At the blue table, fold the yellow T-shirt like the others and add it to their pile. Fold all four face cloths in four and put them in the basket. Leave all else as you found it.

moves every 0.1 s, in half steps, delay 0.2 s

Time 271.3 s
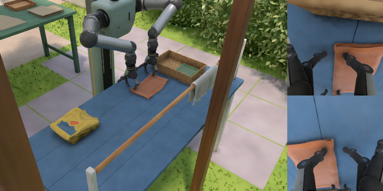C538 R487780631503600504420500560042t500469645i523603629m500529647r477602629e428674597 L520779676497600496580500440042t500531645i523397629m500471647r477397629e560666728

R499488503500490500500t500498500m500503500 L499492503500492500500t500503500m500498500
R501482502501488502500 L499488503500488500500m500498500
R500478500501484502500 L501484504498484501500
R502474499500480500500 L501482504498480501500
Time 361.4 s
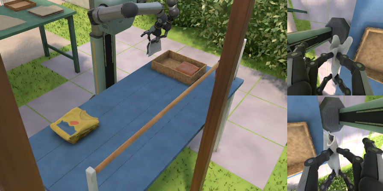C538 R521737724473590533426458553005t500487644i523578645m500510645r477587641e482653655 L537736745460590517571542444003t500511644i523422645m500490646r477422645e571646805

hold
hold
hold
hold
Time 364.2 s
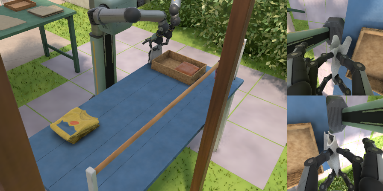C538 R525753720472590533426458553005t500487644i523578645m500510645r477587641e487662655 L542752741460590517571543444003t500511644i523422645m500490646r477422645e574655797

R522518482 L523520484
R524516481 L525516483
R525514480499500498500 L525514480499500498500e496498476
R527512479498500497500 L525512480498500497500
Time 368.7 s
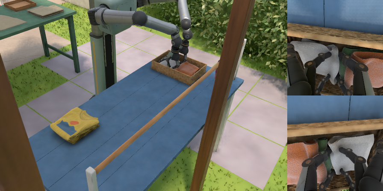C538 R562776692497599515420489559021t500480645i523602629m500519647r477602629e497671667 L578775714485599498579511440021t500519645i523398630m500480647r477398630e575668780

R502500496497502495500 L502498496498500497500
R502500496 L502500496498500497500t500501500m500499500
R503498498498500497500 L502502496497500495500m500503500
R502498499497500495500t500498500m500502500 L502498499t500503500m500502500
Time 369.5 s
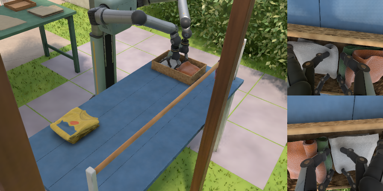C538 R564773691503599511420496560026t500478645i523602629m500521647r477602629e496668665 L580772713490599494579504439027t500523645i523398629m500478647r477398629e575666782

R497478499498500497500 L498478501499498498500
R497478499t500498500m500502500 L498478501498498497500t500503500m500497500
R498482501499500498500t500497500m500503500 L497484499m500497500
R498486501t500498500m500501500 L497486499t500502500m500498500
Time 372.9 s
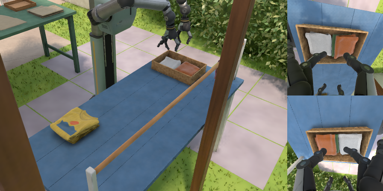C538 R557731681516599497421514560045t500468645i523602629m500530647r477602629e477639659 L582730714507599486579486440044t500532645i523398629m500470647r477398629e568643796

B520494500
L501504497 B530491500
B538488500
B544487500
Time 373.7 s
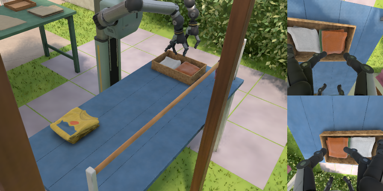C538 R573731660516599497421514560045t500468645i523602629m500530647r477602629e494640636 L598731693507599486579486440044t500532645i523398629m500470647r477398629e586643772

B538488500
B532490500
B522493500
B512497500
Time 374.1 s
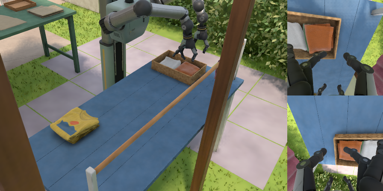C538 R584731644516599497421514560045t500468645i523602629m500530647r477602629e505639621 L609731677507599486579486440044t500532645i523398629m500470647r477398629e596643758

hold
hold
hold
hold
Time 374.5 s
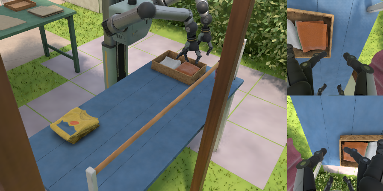C538 R587730641516599497421514560045t500468645i523602629m500530647r477602629e507639619 L612730674507599486579486440044t500532645i523398629m500470647r477398629e598643756

hold
hold
hold
R498498501 L498498501
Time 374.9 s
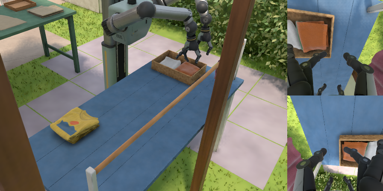C538 R587731641516599497421514560045t500468645i523602629m500530647r477602629e507640619 L612731674507599486579486441044t500532645i523398629m500470647r477398629e598643756

R499494498 L500494500
R499488498 L503488501499500498500
R501482497499500498500 L503482501
R502474496499500496500 L503474501499500498500
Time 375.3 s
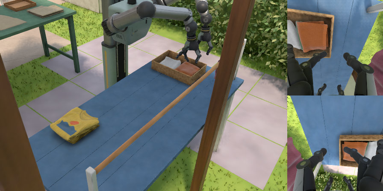C538 R587730640516599497421514560045t500468645i523602629m500530647r477602629e506639619 L612730674507599486579486441044t500532645i523398629m500470647r477398629e598642756

R504468495 L507466500499500498500
R504462492499500496500 L512460499498500497500
R506456491 L513456498498500497500
R509450489499500496500 L517450496498500497500
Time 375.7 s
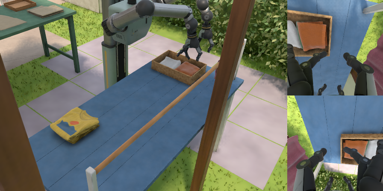C538 R588723639518598497421516560045t500468645i523602629m500530647r477602629e504636620 L614723674508599485579484441044t500532645i523398629m500470647r477398629e596639757

R513448487499500496500 L521448495497498495500
R515448483498500494500 L524448493
R518450480498500494500 L528450491498500497500
R523454477498500494500 L531452488497500495500
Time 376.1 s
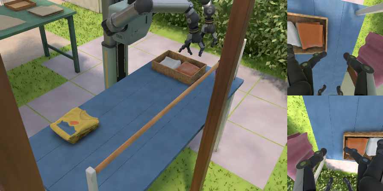C538 R591712636521598496422519560045t500468645i523602629m500530647r477602629e502632622 L618712673511598483579481442044t500532645i523398629m500470647r477398629e594636757

R526456475499500496500 L534456486497500495500e482480481
R530462472499500496500 L540462484497500495500
R531468471498500494500 L541466482497500495500
R536474468498500494500 L544474479
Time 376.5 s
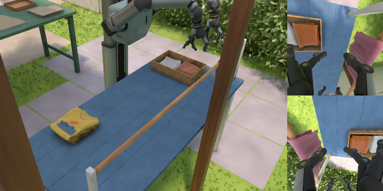C538 R596702631525597496423522559045t500468645i523602629m500530647r477602629e504630626 L626702670513597481578478442044t500532645i523398629m500470647r477398629e590632753

R538480464498500494500 L547480477498500494500
R540488463498500494500 L551486475
R540494463498500494500 L550492473497498495500
R539500466499500496500 L545498474497498495500
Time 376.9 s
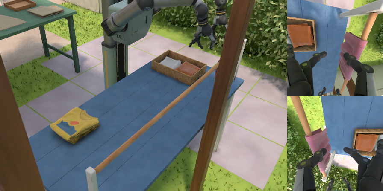C538 R605697623529596495424526559045t500468645i523602629m500530647r477602629e508632630 L636696665516596479577474442044t500532645i523398629m500470647r477398629e588632744

R536504468499500496500 L543502478497500495500
R531506474498500494500 L535506481498500497500
R526506477 L529506482498500497500
R518508483 L523506487498500497500
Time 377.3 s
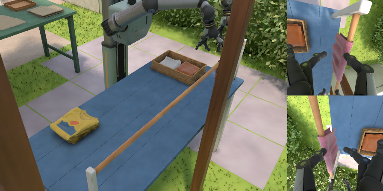C538 R613697616532595494425529559045t500468645i523602629m500530647r477602629e515637634 L647696659519596477577471443044t500532645i523398629m500470647r477398629e588635735

R513506487501500497500 L518504490498500497500
R507504493 L511504495
R503504493499502498500 L504502495
hold
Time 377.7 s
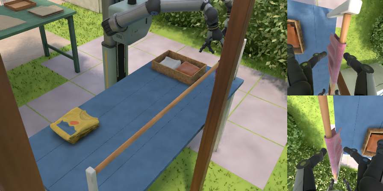C538 R618698612533594494425530559045t500468645i523602629m500530647r477602629e518640636 L652697656520595476577469444044t500532645i523398629m500470647r477398629e588638731

L498500501
hold
hold
hold
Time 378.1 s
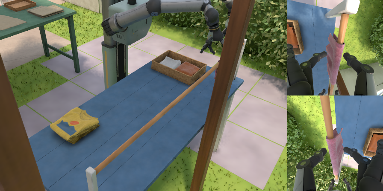C538 R618699611534594493426531559045t500468645i523602629m500530647r477602629e519640636 L652697656521595476577469444044t500532645i523398629m500470647r477398629e588638730

hold
R497500502
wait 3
R498504501t500502500m500497500 L500504500t500498500m500503500
R500508500t500505499i500499501m500492498r500499501 L501508497t500495499i500503503m500508498r500503502
R504514499t500502500i500500501m500498500r500500499 L501514494t500498500i500500501m500502500r500500499
R508518497499500498500m500501500 L504518492499500498500t500500501m500499500r500499499
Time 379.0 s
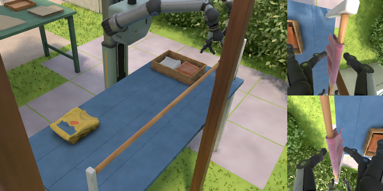C538 R618699611534594493426531559041t500469645i523602629m500528646r477602630e519641636 L653698655521595476577469444041t500531645i523398629m500472646r477398630e588639729

R511522498t500499500r500501499 L508522490t500502500i500499499
R511524498r500504496 L508524490t500501500
R509524496r500504496 L508524487499500498500i500498498
R509522496499500498500 L508524487
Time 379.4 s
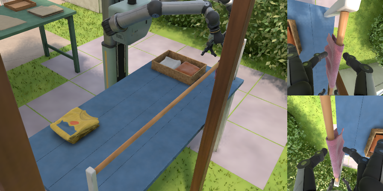C538 R621704611534594493426531559041t500470645i523602629m500528646r477600632e521644636 L654702653521595476576469444041t500530645i523399631m500472646r477397629e589641728

R509522496r500504497 L506522488
R509520496 L505520489
R506516498r500503497 L503514493499500498500
R503510501r500501499 L501508497
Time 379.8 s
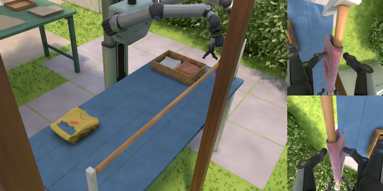C538 R624708609535594493426532559041t500470645i523602630m500529646r477602630e523648636 L656707650521595475576468444041t500530645i523399631m500472646r477397629e589645724

R498502501499500498500 L498504501
hold
hold
Rt500501500m500499500 Lt500498500i500498498m500501500
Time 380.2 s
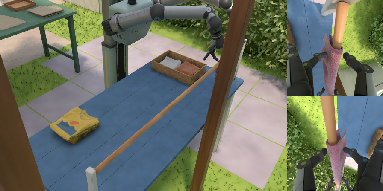C538 R624709609535593492426533559041t500470645i523602630m500529646r477603629e524648636 L657708650522594475576467444041t500530645i523399631m500472646r477397629e590646724

Rt500502500m500497500r500499501 Lm500503500r500501501
Rt500505499i500498501m500492498r500496503 Lt500494499i500501500m500508499r500504504
Rt500500501i500500499m500500501r500499500 Lt500499500i500498498m500500501r500500501
Rt500503499i500499500m500496499r500499501 Lt500496499i500498498m500504499r500501501
Rt500500501i500502498m500501501r500502498 Lt500500501i500495496m500500501r500499499
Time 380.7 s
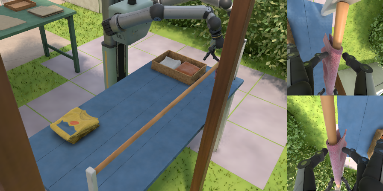C538 R624709609535593492426533559034t500472645i523600631m500524646r477600631e524648636 L657708650522594475576467444033t500527644i523402633m500476646r477399630e590646724

Rt500501500m500499500 Lt500499500m500503500
Rt500504499i500501500m500495499r500499501 Lt500496499i500498498m500507498r500500499
Rt500501500i500501500m500499500r500501499 Lt500492498i500503502m500513496r500503503
Rt500502500m500498500r500501500 Li500507505m500510497r500506505
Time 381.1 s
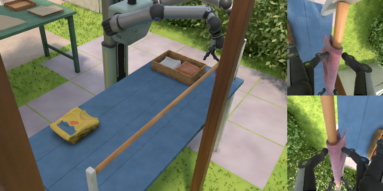C538 R624709609535593492426533559031t500473645i523603629m500522646r477602630e524648636 L657708650522594475576467444029t500525644i523400632m500479646r477401632e590646724

Rt500505499i500497503m500495499r500497503 Lt500494499i500506505m500509498r500507505
Rt500502500i500499500m500499500r500501500 Lt500493498i500504503m500511497r500507505
Rm500499500 Li500502501
Rt500505499i500499500m500495499r500499500 Lt500493498r500506504
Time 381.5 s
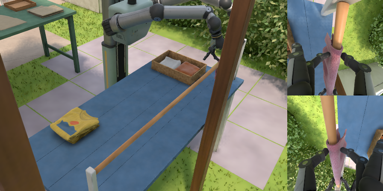C538 R624709609535593492426533559027t500475645i523601630m500520645r477601630e524648636 L657708650522594475576467444026t500523644i523409639m500480646r477408638e590646725

Rt500508498i500497502m500490497r500495504 Li500501501r500506504
Rt500509498i500495504m500489497r500493506 Li500504502
Rt500509498i500495504m500491498r500494505 Li500505503
Ri500497502m500492498r500496503 Li500503502
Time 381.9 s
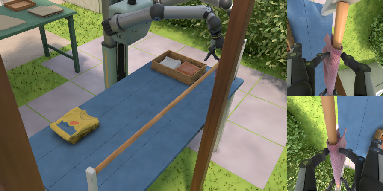C538 R624709609535593492426533559022t500476644i523594636m500516645r477595636e524648636 L657708650522594475576467444026t500523644i523411640m500480646r477414642e590646724

Rt500509498i500498501r500496503 Li500504502
Ri500498501m500491497 Li500502501
Rt500510497i500496502 L498498501
R496500501i500495503r500498501 L497496502i500502501
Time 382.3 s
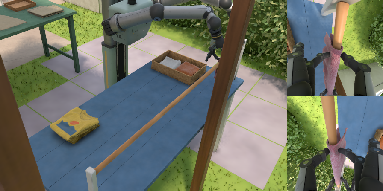C538 R624709609535593492426533559021t500477645i523590639m500515645r477591639e524648636 L657708650522594475576467444026t500523644i523417643m500480646r477415642e590646724

R494498502i500494503 L497496502t500493498m500512496
R494496502i500495503 L497494502
R494496502i500496502m500492497r500498501 L497494502
R494498502t500508498i500496502m500493498r500496502 L497494502t500494499i500501500
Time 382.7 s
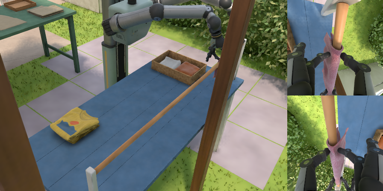C538 R624708609535593492426533559016t500479644i523584643m500513644r477588640e523647636 L657707650522594475576467444024t500522644i523418644m500481646r477415642e589645725

R496498501 L497494502t500494499m500510497
R496498501t500507499i500497501m500495499r500496502 L497496502i500501500m500509498
R494496502r500496502 L497496502t500495499i500503501m500509498
Rt500507498i500498501m500494498r500496502 L497496502t500495499m500509498
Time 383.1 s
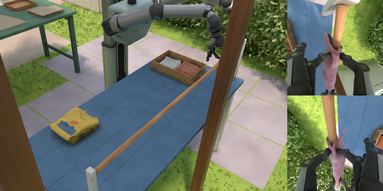C538 R623707609535593492426533559009t500482644i523580644m500509644r477584642e523647636 L656705650522594475576467444015t500518643i523419644m500486644r477415642e589644725

R496498501t500507498m500494498r500496502 Lt500495499
R496498501t500507498m500494498 L498498501t500495499m500508498
R496496501i500499500r500497501 L498498501
Rm500494498 L497496502t500495499m500508497
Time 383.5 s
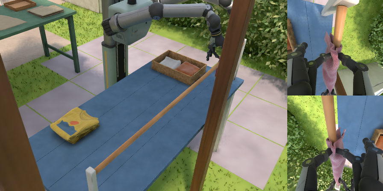C538 R623706610535593492426533559005t500485643i523578645m500508644r477580644e522646636 L656705651522594475576467444009t500515643i523422645m500489644r477415642e589644725

R496496501 Lm500508497
Rt500506498 L497498502m500508497
R496496501m500493498 L497498502t500495499m500508497
hold
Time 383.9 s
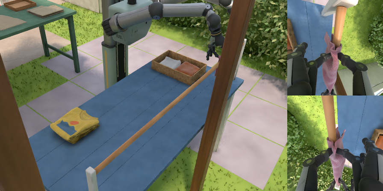C538 R623705610535593492426533559005t500485644i523577645m500508644r477578645e522646636 L656704651522594475576467444007t500514643i523422645m500490644r477415642e589643725

Lm500508497
R498498501t500507498 L496498501t500495498
Lm500509497
R496498501m500493497 L497498502
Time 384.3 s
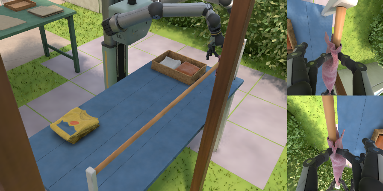C538 R623705610535593493426532559004t500485644i523577645m500507644r477578645e522645636 L656703651522594475576467444006t500514644i523422645m500490644r477415642e589643725

R494498502m500492497 L497498502t500495498
R496498501 Lt500494498
hold
Rt500507497
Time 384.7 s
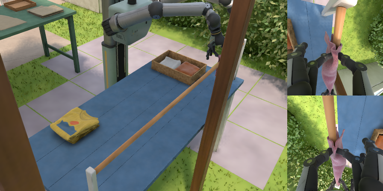C538 R622704610535593492426533559004t500486644i523577645m500508644r477578645e522645636 L656703651522594475576467444005t500514644i523422645m500491645r477415642e588643725

hold
hold
hold
hold
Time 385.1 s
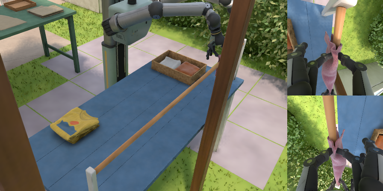C538 R622704610535593492426533559004t500486644i523577645m500508644r477578645e522645636 L656703651522594475576467444005t500513644i523422645m500491645r477415642e588643725

hold
hold
hold
hold
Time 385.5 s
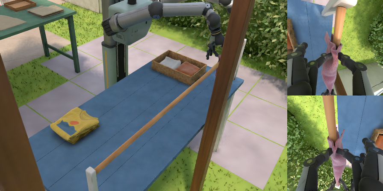C538 R622704610535593492426533559004t500486644i523577645m500508644r477578645e522645636 L656703651522594475576467444005t500513644i523422645m500491645r477415642e588643725

hold
hold
hold
hold
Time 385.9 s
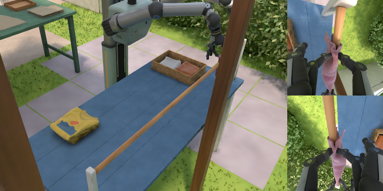C538 R622704610535593492426533559004t500486644i523577645m500508644r477578645e522645636 L656703651522594475576467444005t500513644i523422645m500491645r477415642e588643725

hold
hold
hold
R497500502499500498500 L497500502499500498500
R497498502497500495500 L497496502498500497500
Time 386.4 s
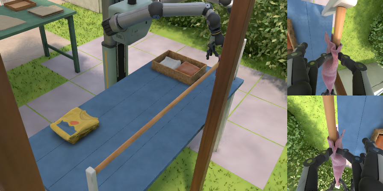C538 R622704610535593492426533559004t500486644i523577645m500508644r477578645e522645636 L656703651522594475576467444005t500513644i523422645m500491645r477415642e588643725

R494492502497500495500 L495492503497500495500
R494488502497500495500 L494488502497500495500e509498516
R495484503 L494484502497500495500e506498513
R495482503498500497500 L495482503498500497500
